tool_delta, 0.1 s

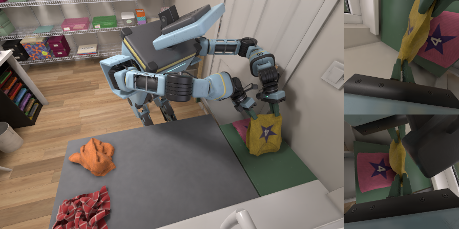R 418 600 551, 65 69 -32, 21 -57 -79, 7. L 536 595 568, 35 80 -48, -20 57 80, 6. Base. Camera 1553, 0 73 69, 100 0 0

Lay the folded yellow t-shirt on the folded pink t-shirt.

R501479499499501499501 L500521499501498499501 B500500500
